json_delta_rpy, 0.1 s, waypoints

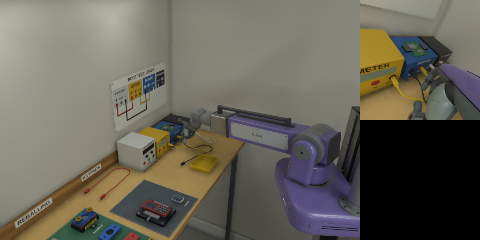R 552 -459 75, 28 8 -96, 17 -99 -3, 9, tips 18 28 104, 18 67 105, 6 36 86, -9 31 78, -18 32 70. Base. Camera 442 953 845, 8 -91 -41, -100 -9 0

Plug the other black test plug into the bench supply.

{"arm": {"position": {"x": -20.9, "y": 58.9, "z": -13.5}, "rotation": {"roll": 2.8, "pitch": 4.3, "yaw": 28.6}, "thumb": {"thumb_x": 0.5, "thumb_y": 0.0, "thumb_z": -0.3}, "index": {"index_x": -0.1, "index_y": -0.5, "index_z": -0.2}, "middle": {"middle_x": -0.3, "middle_y": 0.0, "middle_z": 0.0}, "ring": {"ring_x": 0.8, "ring_y": -0.5, "ring_z": -1.0}, "little": {"little_x": 0.7, "little_y": -0.4, "little_z": 0.0}}, "base": {"forward": 0.1, "left": -0.2, "turn_left": 0.0}}
